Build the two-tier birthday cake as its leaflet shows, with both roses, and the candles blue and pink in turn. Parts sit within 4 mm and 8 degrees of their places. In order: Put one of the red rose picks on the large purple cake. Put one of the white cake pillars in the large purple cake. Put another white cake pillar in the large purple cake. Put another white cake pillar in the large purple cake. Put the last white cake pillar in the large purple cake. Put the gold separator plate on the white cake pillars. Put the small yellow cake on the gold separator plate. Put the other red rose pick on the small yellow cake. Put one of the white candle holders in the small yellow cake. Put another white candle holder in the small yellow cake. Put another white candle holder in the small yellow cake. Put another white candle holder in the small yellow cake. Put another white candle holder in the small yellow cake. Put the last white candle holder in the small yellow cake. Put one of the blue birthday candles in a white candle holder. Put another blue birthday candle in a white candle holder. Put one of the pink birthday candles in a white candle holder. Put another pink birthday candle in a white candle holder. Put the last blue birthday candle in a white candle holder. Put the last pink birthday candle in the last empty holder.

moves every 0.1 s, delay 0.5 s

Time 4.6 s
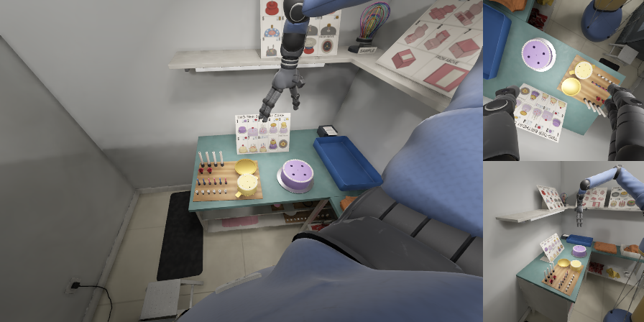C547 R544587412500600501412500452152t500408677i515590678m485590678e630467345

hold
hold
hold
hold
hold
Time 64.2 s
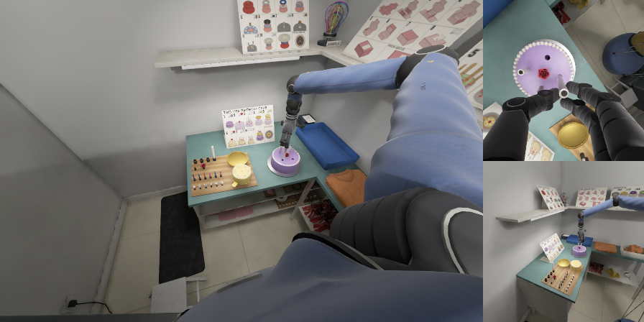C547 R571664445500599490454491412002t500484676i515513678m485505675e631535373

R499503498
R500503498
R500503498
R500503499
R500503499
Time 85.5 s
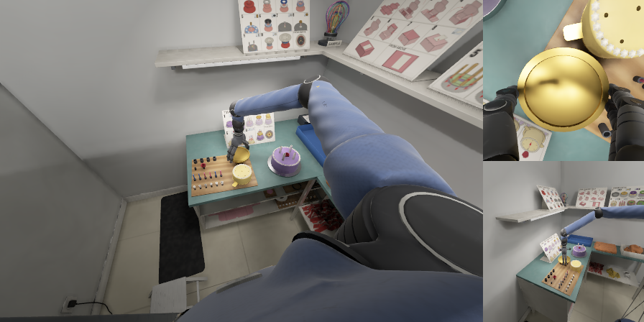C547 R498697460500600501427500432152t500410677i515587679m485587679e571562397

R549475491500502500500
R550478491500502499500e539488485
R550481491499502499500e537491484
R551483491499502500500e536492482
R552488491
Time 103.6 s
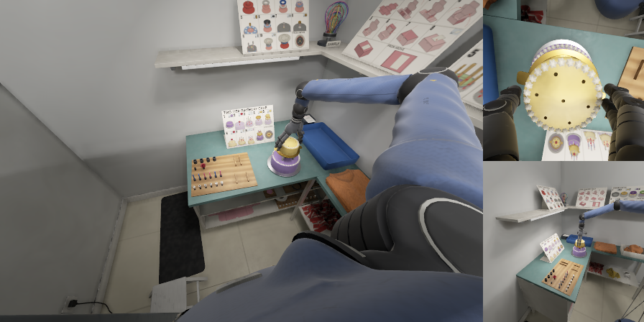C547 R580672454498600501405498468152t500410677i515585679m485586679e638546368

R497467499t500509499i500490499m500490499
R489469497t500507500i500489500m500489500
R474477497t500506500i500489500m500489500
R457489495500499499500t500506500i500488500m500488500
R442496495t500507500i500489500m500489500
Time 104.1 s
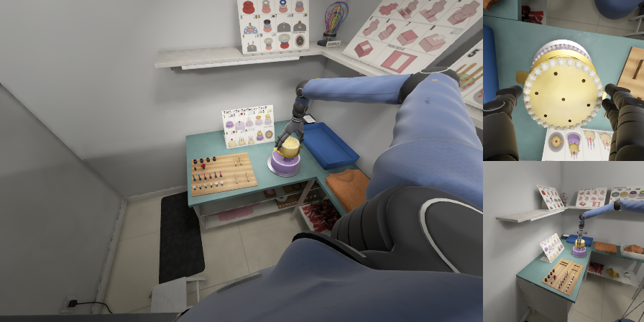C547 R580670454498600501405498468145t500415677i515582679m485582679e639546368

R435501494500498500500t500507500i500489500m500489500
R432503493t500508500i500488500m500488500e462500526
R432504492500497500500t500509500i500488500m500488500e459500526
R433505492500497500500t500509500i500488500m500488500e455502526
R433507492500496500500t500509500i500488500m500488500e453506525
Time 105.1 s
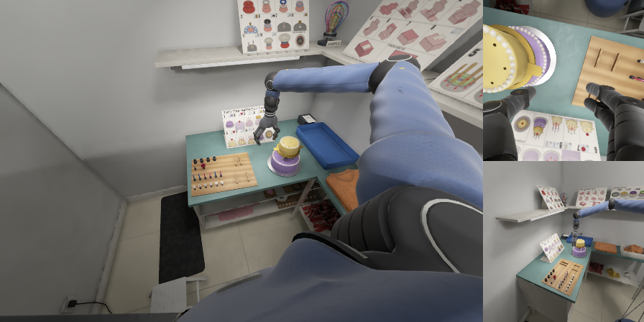C547 R533660450499600501407499464083t500441677i515547678m485547678e612542385

R434513494501495501500t500501500i500497500m500497500
R435515493501496500500t500507498i500493498m500493498e441511511
R435516493501496500500t500501500i500499500m500499500e437509510
R436517493500496500500t500509499i500496499m500496499
R436519493500496500500t500501501i500503501m500503501
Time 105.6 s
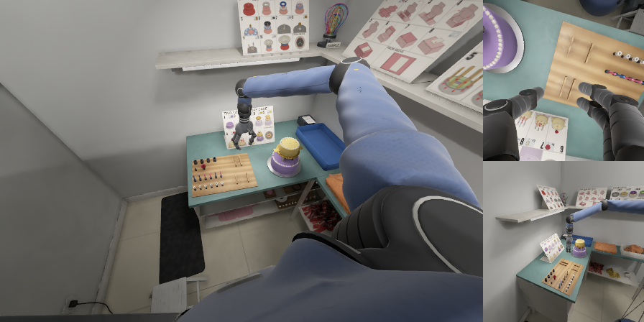C547 R499668447500600500410500456056t500457677i515535678m485535678e584548395

R438524492501497500500t500502500
R440526493501497500500
R444530494e437526493
R452534495501498501500e444526491
R466535495
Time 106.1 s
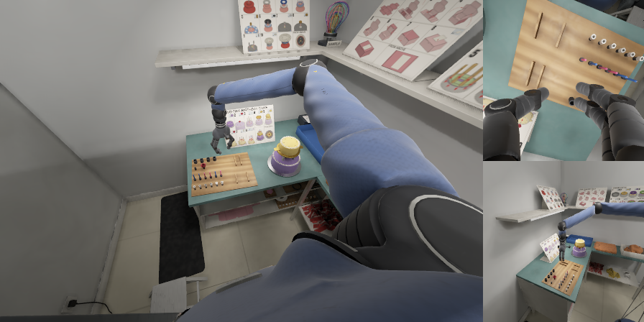C547 R468675445500600500413500450046t500463676i515531678m485531678e559550399

R480531497
R493524498
R499515499
hold
R500500498
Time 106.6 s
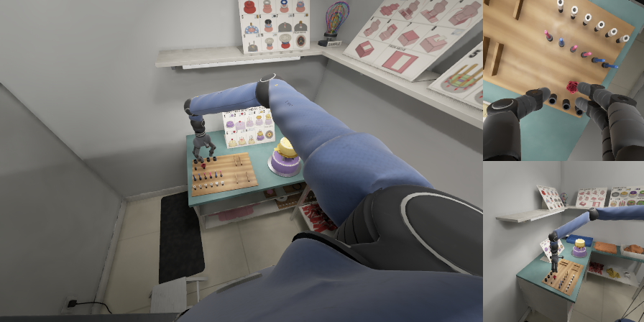C547 R439690442501600499416500446046t500465676i515533678m485533678e528562397

hold
hold
hold
hold
R501499499
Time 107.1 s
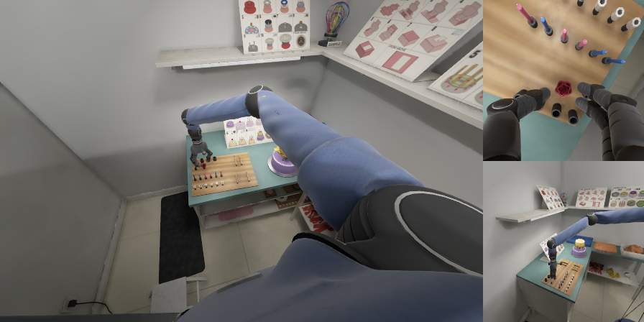C547 R433702441500600500416500446046t500465676i515533678m485533678e520570394

hold
hold
hold
R500507499t500504500i500495500m500495500
R499516499
R499518498500501499500t500504500i500494500m500495500
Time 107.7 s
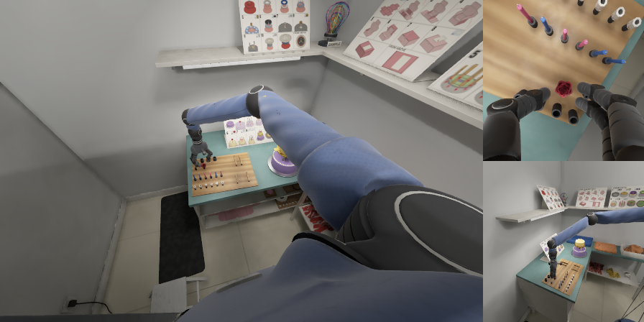C547 R434702442500600500416500446046t500465676i515533678m485533678e521569394

R499512499t500504500i500495500m500495500
R500506498t500504500i500495500m500495500
Rt500504500i500495500m500495500
R500498498t500504500i500495500m500495500
Rt500504500i500495500m500495500
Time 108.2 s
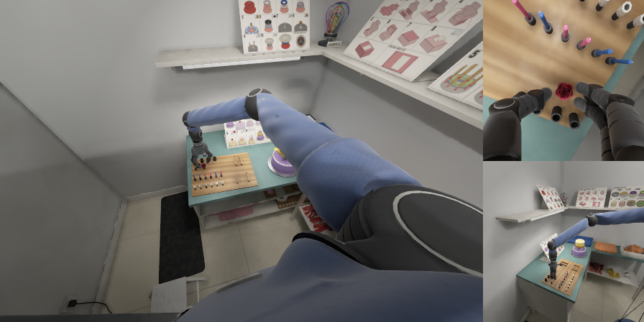C547 R434706442500600500416500446039t500468676i515530678m485529678e520572394

Rt500499500i500494500m500494500
R499497499t500502499i500498499m500498499
R500489499t500505498i500497498m500497498
R501480499t500510497i500496498m500496498
R503468499i500495498e506482504
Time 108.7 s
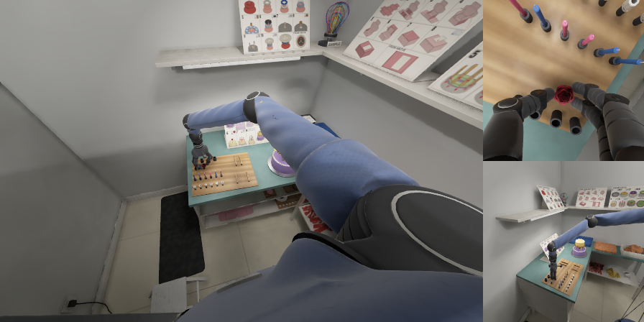C547 R434709442501600500416501446028t500473676i515523678m485523678e518574393

R509459499m500495498e513476506
R522453501t500507498i500494498e528472508
R536452502499499500500e540470509
R548456503499498500500
R554460503499498500500
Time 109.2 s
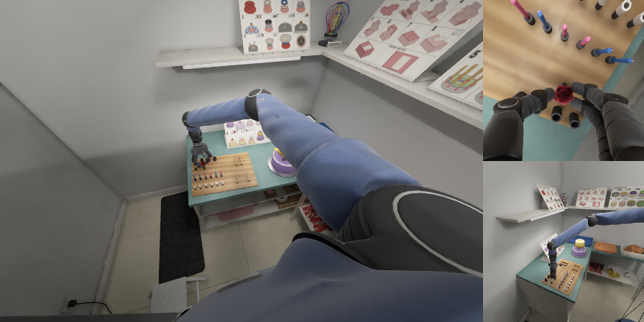C547 R434704442500600500416501446025t500474676i515522678m485522678e520572393

R558467503499498499500
R559470504499497499500
R559473504499496499500
R562474503499496499500e552483495
R562476503499496500500e552483492
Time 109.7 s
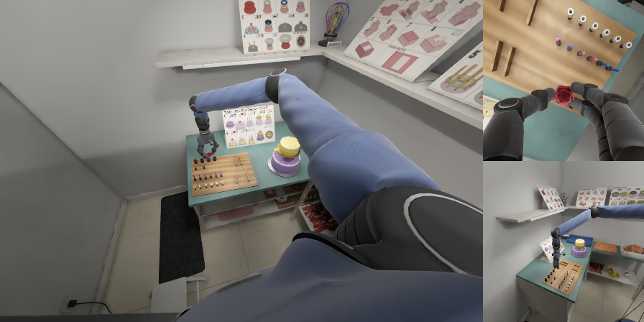C547 R450681443500600501417500445025t500474676i515522678m485522678e539556399

R563477504499496500500e551486491
R563480503499496499500e548491489
R563479505500496499500e547490487
R563484503500495499500e546495485
R563482504499495500500e546495483
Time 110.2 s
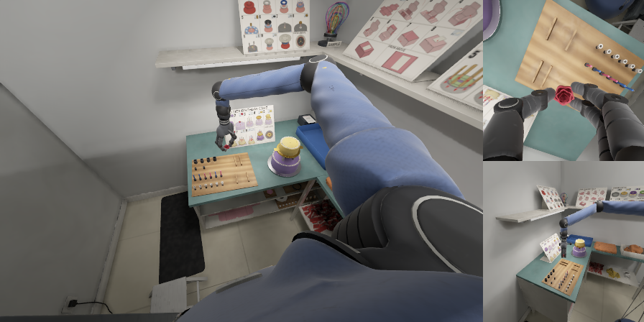C547 R484666446500600501420500439025t500474676i515522678m485522678e575543397

R563482504499496500500e543492482
R564485503500496499500
R563486503500496499500
R564486503500497499500
R564488504500497500500
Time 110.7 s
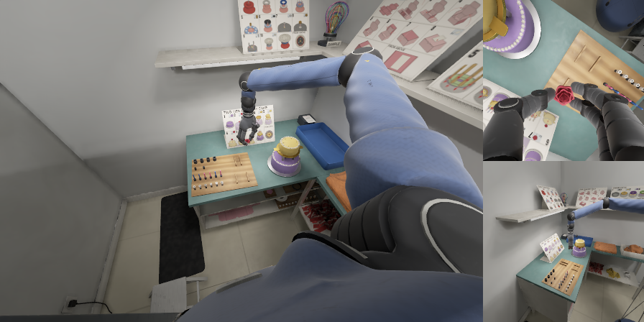C547 R514658448500600501425500434025t500474676i515522678m485522678e597539391

R564489504500497500500e533501479
R561492503500498499500e529500480
R558494503500498499500e525503482
R549499502e519506486
R539503502e513504490
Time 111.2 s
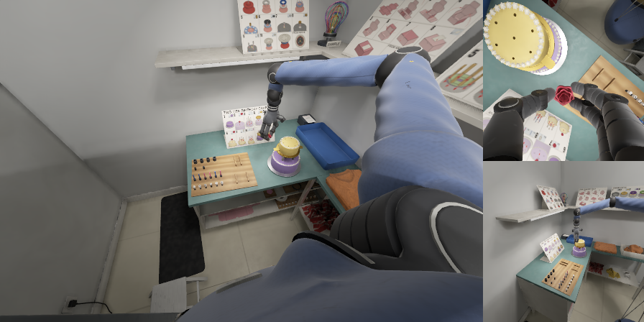C547 R547651451500600500430500429025t500474676i515522678m485522678e621537380

R523508501
R509511499
R501508498
hold
hold
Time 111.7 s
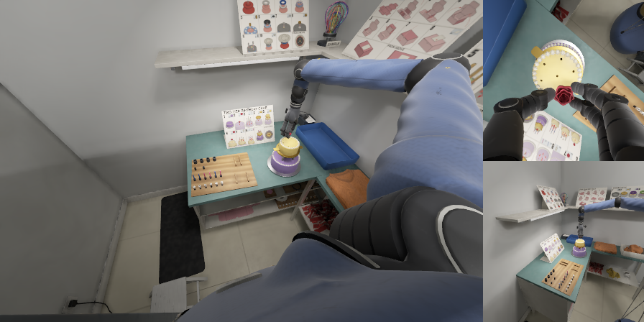C547 R578650454499600500433500426025t500474676i515522678m485522678e639538368

hold
hold
hold
R498498498
hold
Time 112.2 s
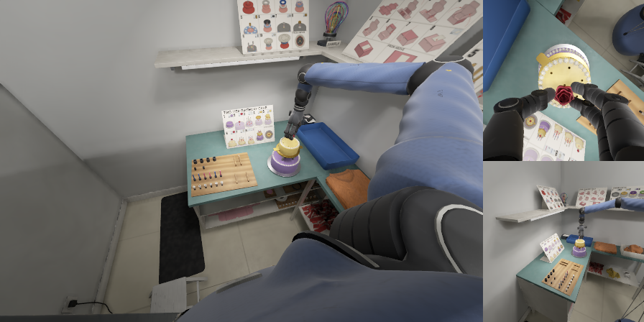C547 R581653454500600500433500426025t500474676i515522678m485522678e639539367

hold
R499498498
hold
hold
R500500498
R500502498
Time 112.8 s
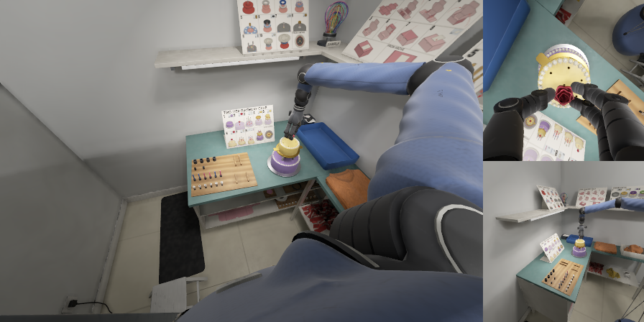C547 R581653454500600500433500426025t500474676i515522678m485522678e639539367

R500503498
R500503498
R500503498
R500503498
R499503498
R499503498
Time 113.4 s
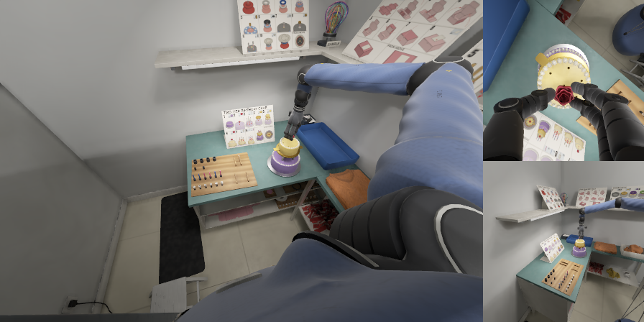C547 R581654454500600500433500426025t500474676i515522678m485522678e639539367

R499503499
R500503499
R500503498
R500503498
R500503498
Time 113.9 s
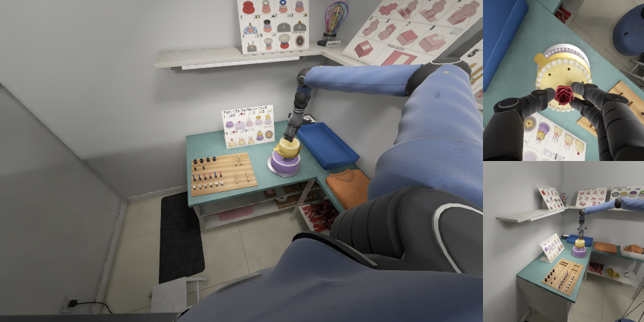C547 R581657454500600500433500426025t500474676i515522678m485522678e639540367

R499503498
R499503498
R499503498
R500503499
R500503499
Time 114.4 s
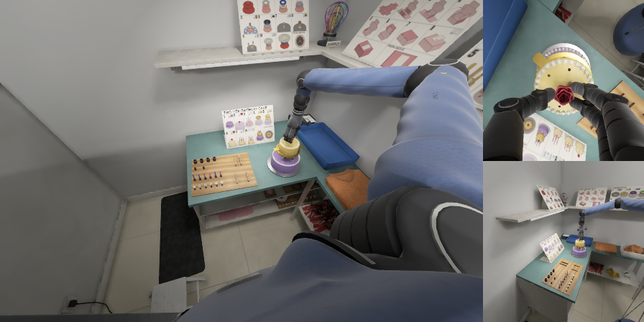C547 R581660454500600500433500426025t500474676i515522678m485522678e639541368

hold
hold
R500498498
hold
hold
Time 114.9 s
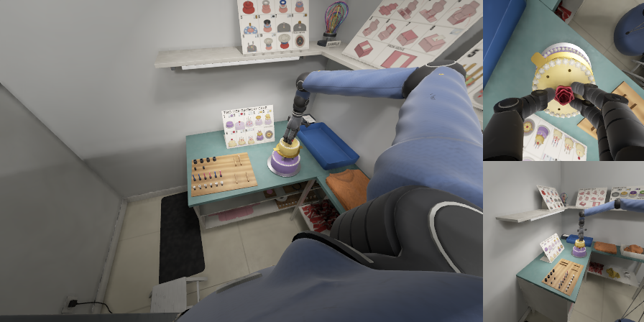C547 R581662454500600500433500426025t500474676i515522678m485522678e638542368

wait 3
R499498498t500504499i500497499m500497500
Rt500501500i500499500m500499500
Rt500499500i500501500m500501500
Rt500497500i500503500m500503500
Rt500497500i500503500m500503500
hold
Rm500502500
Rt500501500
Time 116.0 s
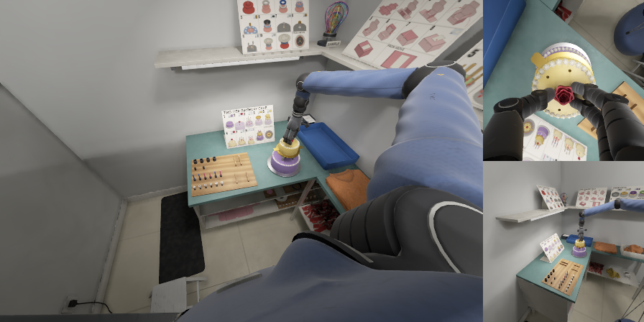C547 R581662454500600500433500426026t500474676i515522678m485522678e638542368

R500494498
R500485498
R495478497i500503500m500502500
R487477494
R473481490t500499500m500502500
R457490485
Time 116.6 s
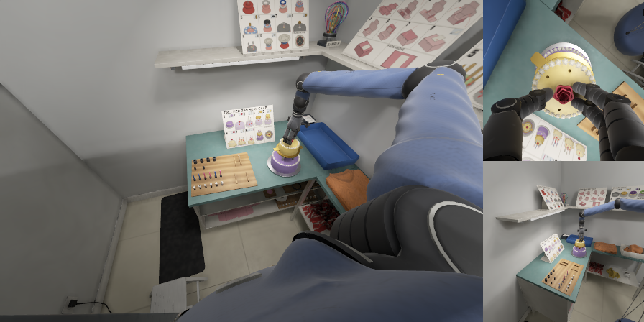C547 R581662454500600500433500426032t500470676i515525678m485525678e638542368

R445497480e478497517
R439501478499499500500e473497520
R436503476e470497521
R436506475498498501500
R437506476498498501500
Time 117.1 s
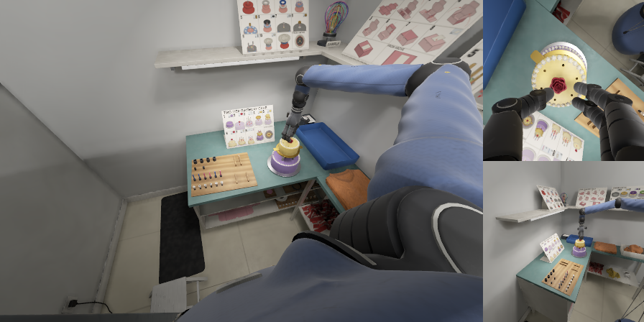C547 R573653451500600501432500426034t500471676i515528678m485527678e637540369

R436507476498498501500
R437509477499498501500e460502522
R438509477499497501500
R437510476498497501500
R438512476498497501500
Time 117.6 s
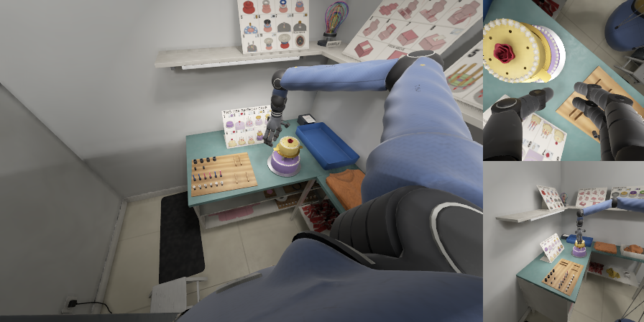C547 R545655441501600500434500425035t500471676i515528678m485528678e626538377

R438512477498497501500e453510518
R437513477498497501500e450509517
R438513477498497501500e449510515
R438514477499497501500e448513513
R439516477499498501500e447513511
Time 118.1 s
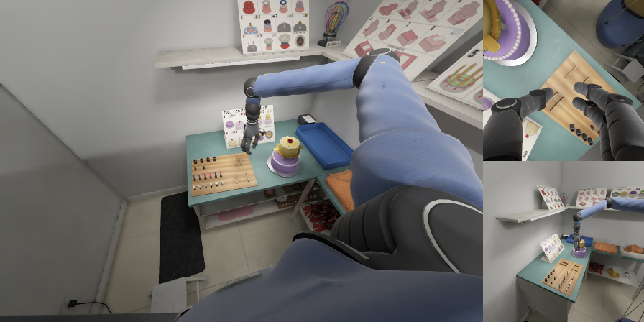C547 R509661428500600496437497422035t500471676i515528678m485528678e600541390

R440518477499498501500
R440519478499497501500
R440522477499497501500
R441523478499498501500e443520501
R441526478e442521498
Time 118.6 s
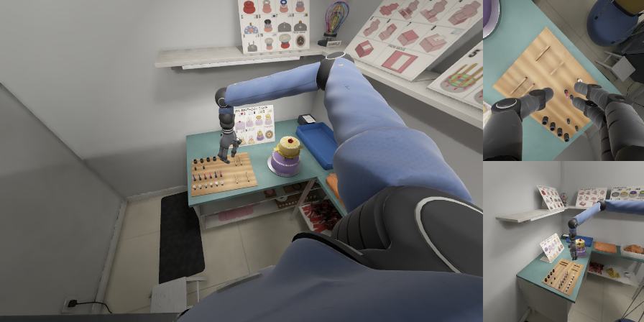C547 R480668418500600493441495419035t500471676i515528678m485528678e578544397

R444528480500499501500e445524495
R450533481500499501500e447527493
R458536483500499501500
R471537488
R484531493
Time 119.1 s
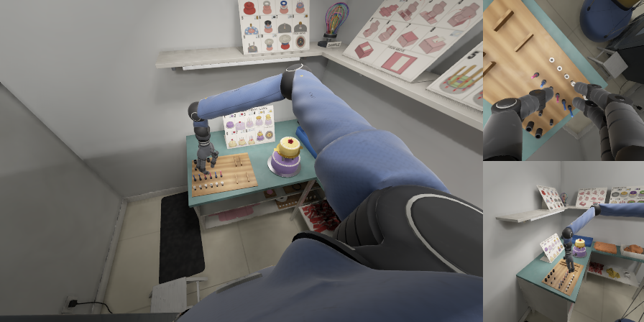C547 R449681407500600490445492417035t500471676i515528678m485528678e548554399

R494525496
R499515498
R500506499
hold
hold
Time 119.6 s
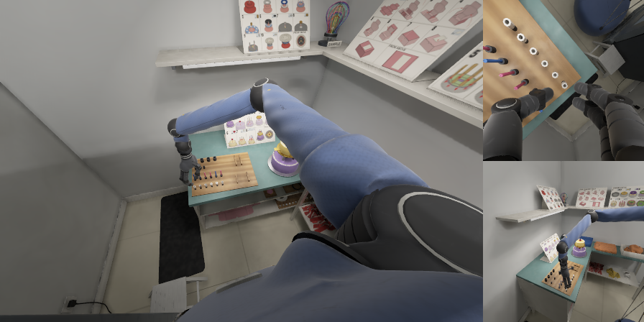C547 R426697399500599489446491416035t500471676i515528678m485528678e524565396

hold
hold
hold
R501499499
hold
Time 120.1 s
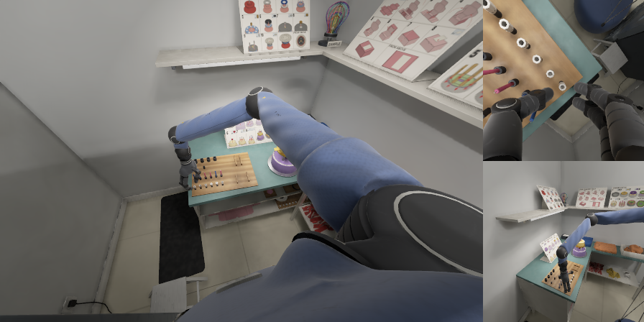C547 R424705398499599490446491416035t500471676i515528678m485528678e521571394

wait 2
R499502499t500504500i500495500m500495500
R499505499
R499508498500499500500t500504500i500495500
R499508498t500504500i500495500m500495500
R499508498t500504500i500495500m500495500
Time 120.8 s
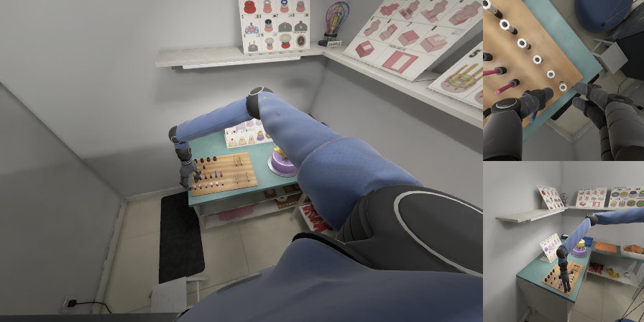C547 R424705398499599490446491416035t500471676i515528678m485528678e521571394

R500507499t500504500i500495500m500495500
Rt500504500i500495500m500495500
R500500499500500500500t500504500i500495500m500495500
Rt500504500i500495500m500495500
Rt500504500i500495500m500495500
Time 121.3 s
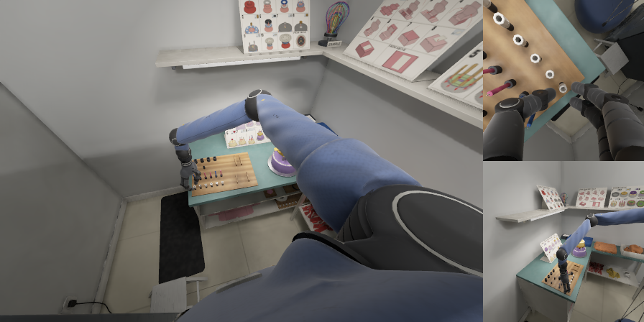C547 R424709398499599490447491416024t500476676i515522678m485522678e520573394

Rt500504500i500495500m500495500
Rt500501500i500498500m500495500
Rt500499500i500500499m500495500
R500497499t500501500i500497499m500499500
R500489499t500505498i500495498m500499498
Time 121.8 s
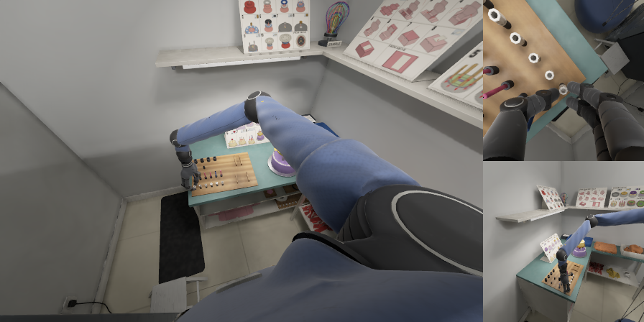C547 R424711398499599489447490416010t500482676i515515678m485515678e520574393

R501478499m500499499
R507465501i500496499e508478506
R516455504500499500500t500504499
R531451510500498500500
R544453513499496499500t500503499i500495498
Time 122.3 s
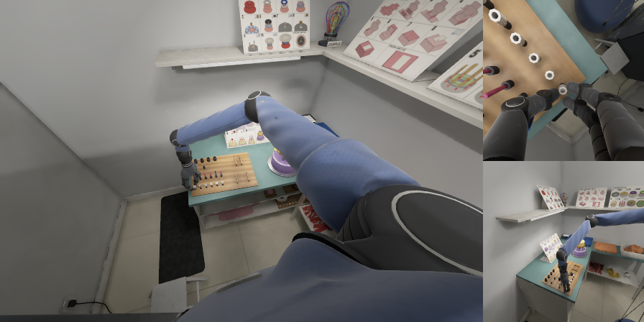C547 R424710398499599489447490416006t500483677i515513678m485509678e520574393

R553458516499494499500
R556463518499492499500e548472505
R559468519499491499500e549473503
R559470519499489499500e549475501
R561472519500487499500e551477498
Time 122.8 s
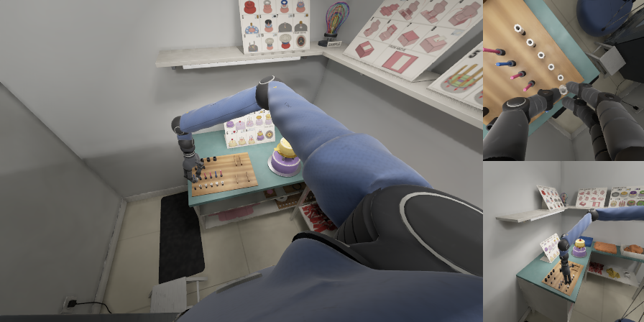C547 R434691401499600490448491415004t500485676i515513679m485508677e530562397

R561474519500486499500e548480495
R562476520499486499500e548481493
R562477519499485499500e547482491
R563478521500484499500e545484490
R562480519500484499500e542487489
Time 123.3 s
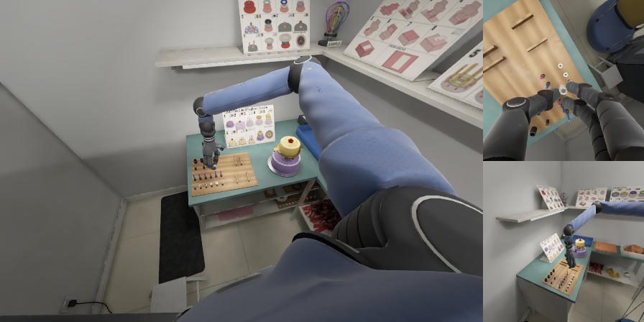C547 R462673411501599490463491408004t500484676i515513678m485508677e557547399

R562481520500484499500e542487487
R563483519500484499500e542489485
R563483520500484499500e540490484
R563483520500484499500e537492484
R564484520500485499500e537495483
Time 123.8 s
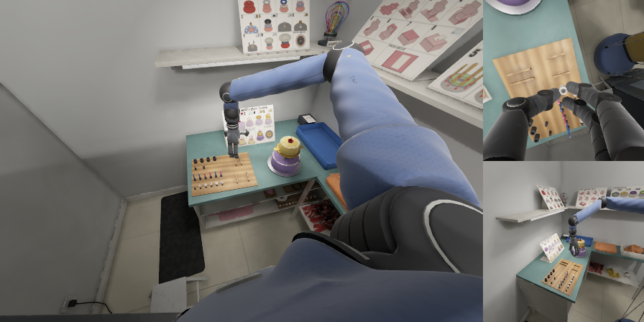C547 R495662422503599491489491401004t500484676i515513678m485508677e583537395

R564486520500486499500e534496483
R564487521500486499500e532498483
R564489520500487499500e529501484
R563490520500489499500e527501484
R564492520500491499500e524501485
